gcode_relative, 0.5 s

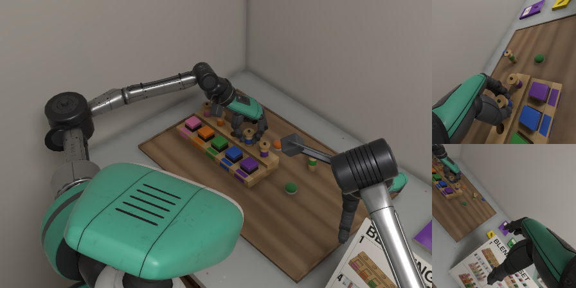R 418 -112 360, 0 -1 -100, 91 42 0, 96, tips 15 -12 123, 21 106 124, 4 106 125, -13 107 122, -28 104 102. L 575 374 72, 1 0 -100, -87 50 -1, 14, tips 15 -32 124, 24 -61 125, 7 -62 125, -10 -43 56, -22 -42 51. Base. Camera -60 -443 1009, 40 61 -68, 83 -56 -2

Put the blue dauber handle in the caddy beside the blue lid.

T2 G91 G1 X0.5 Y-0.1 Z-5.9 A0.0 B0.0 C0.0 S0.0
T2 M100 (thumb) -0.2 9.2 2.6
T2 M100 (index) 0.7 -4.3 0.7
T2 M100 (middle) -0.8 -6.7 2.5
